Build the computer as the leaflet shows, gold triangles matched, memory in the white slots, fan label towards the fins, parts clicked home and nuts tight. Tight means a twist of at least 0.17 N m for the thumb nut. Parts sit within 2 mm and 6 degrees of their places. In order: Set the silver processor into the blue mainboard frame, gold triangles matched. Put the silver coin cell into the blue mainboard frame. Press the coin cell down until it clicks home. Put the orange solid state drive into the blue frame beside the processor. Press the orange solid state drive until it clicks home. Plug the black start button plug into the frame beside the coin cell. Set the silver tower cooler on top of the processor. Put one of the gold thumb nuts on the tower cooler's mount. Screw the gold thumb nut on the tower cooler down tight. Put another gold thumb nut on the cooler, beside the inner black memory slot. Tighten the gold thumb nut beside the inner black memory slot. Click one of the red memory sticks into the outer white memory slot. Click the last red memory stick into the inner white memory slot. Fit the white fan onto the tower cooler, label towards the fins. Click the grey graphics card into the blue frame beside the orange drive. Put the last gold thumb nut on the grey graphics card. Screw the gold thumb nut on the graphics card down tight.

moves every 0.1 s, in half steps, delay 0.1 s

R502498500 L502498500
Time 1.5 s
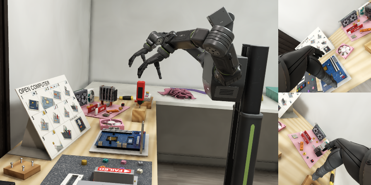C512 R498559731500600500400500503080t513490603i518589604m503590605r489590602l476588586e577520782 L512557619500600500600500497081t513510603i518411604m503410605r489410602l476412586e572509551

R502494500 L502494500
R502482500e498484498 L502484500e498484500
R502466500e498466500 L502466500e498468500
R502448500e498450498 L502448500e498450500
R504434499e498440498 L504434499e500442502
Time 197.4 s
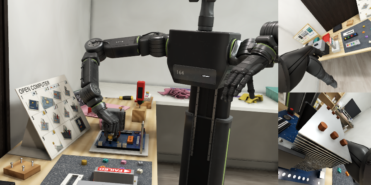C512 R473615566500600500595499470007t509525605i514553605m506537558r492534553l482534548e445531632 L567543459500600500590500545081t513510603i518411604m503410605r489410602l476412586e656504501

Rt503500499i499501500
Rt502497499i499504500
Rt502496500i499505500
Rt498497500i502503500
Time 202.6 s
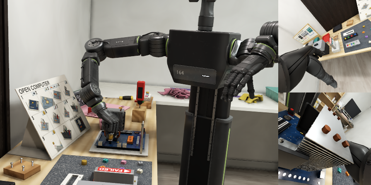C512 R473615566500600500595499470001t502529605i523549605m506537559r492534553l482534548e446531632 L567543459500600500590500545081t513510603i518411604m503410605r489410602l476412586e656504501

Rt513512497i495488495
Rt512513496i494488495
Rt512514495i495487494
Rt512515494
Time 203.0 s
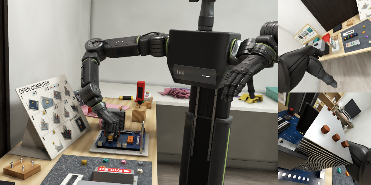C512 R473615566500600500595499470005t506527605i519551606m506537559r492534553l482534548e445531632 L567543459500600500590500545081t513510603i518411604m503410605r489410602l476412586e656504501

Rt511517494i498485494
hold
Rt504500500i497501500
Rt502497500i497504500
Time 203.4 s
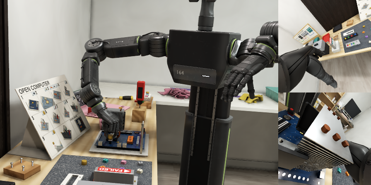C512 R473615566500600500595499470007t511525605i515553605m506537559r492534553l482534548e445531632 L567543459500600500590500545081t513510603i518411604m503410605r489410602l476412586e656504501

Rt502496500i498505500
Rt499497499i501504499
Rt493500500i507501500
Rt487504500i511497500
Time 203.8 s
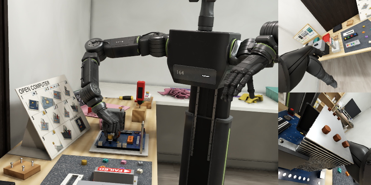C512 R473615567500600500595499470014t512521605i513558605m506537559r492534553l482534548e446531632 L567543460500600500590500545081t513510603i518411604m503410605r489410602l476412586e656504501

Rt487507500i512494500
Rt493508499i507493499
Rt503511499i499490498
Rt510514498i493486496
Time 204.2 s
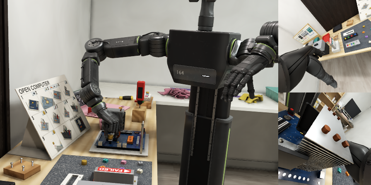C512 R473615566500600500595499470004t499528605i526552605m506537559r492534553l482534548e446531632 L567543459500600500590500545081t513510603i518411604m503410605r489410602l476412586e656504501

Rt512515498i492485495
Rt514509499i495489496
Ri496489496
Rt514510497i496489495
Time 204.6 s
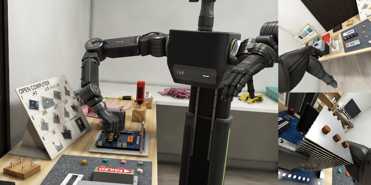C512 R473615566500600500595499470001t502530605i522550605m506537559r492534553l482534548e445531632 L567543459500600500590500545081t513510603i518411604m503410605r489410602l476412586e656504501

Rt513512496i494488494
Rt513513495
Rt512514495
Rt512516495i498486495
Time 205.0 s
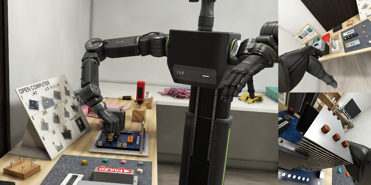C512 R473615566500600500595499470006t506526605i517552605m506537559r492534553l482534548e445531632 L567543459500600500590500545081t513510603i518411604m503410605r489410602l476412586e656504501

hold
Rt510517494i499485495
Rt504498500i497502500
Rt504495500i498505500
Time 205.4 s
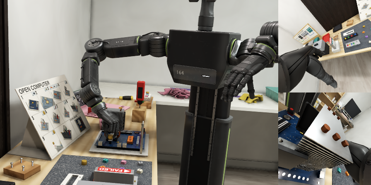C512 R473615566500600499595499470007t510525605i514554605m506537559r492534553l482534548e445531632 L567543459500600500590500545081t513510603i518411604m503410605r489410602l476412586e656504501

Rt501496500
Rt496498500i505503500
Rt489502500i510499500
Rt487506500i513495500
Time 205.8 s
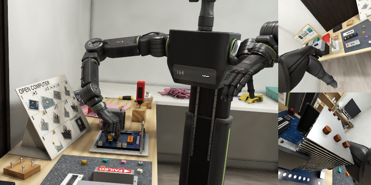C512 R473615567500600500595499470014t510521605i515558605m506537559r492534553l482534548e446531632 L567543460500600500590500545081t513510603i518411604m503410605r489410602l476412586e656504501

Rt490508499i509493499
Rt499510500i502491499
Rt508513499i495487497
Rt512515498i492485495
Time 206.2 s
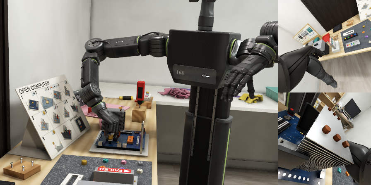C512 R473615566500600500595499470002t500529605i525550605m506537559r492534553l482534548e446531632 L567543459500600500590500545081t513510603i518411604m503410605r489410602l476412586e656504501

Rt514510499i494489496
hold
Rt513510498
Rt513512497i495488495
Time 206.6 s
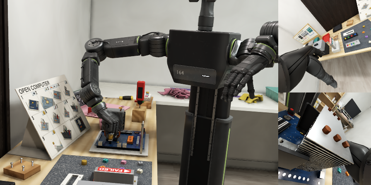C512 R473615566500600500595499470002t503528606i522550605m506537559r492534553l482534548e445531632 L567543459500600500590500545081t513510603i518411604m503410605r489410602l476412586e656504501

Rt513513495
Rt513514495i495487494
Rt512516494i496486494
hold
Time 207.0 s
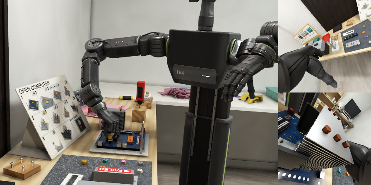C512 R473615566500600500595499470006t507526605i517552605m506537559r492534553l482534548e445531632 L567543459500600500590500545081t513510603i518411604m503410605r489410602l476412586e656504501

hold
Rt504500500i499502500
Rt503497499i499505500
Rt502496499i499505500
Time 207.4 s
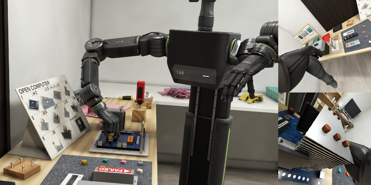C512 R473615566500600500595499470009t511524605i513554605m506537559r492534553l482534548e445531632 L567543459500600500590500545081t513510603i518411604m503410605r489410602l476412586e656504501

Rt498497500i502503500
Rt492500500i508500500
Rt487504500i512496500
Rt488507500i512494500
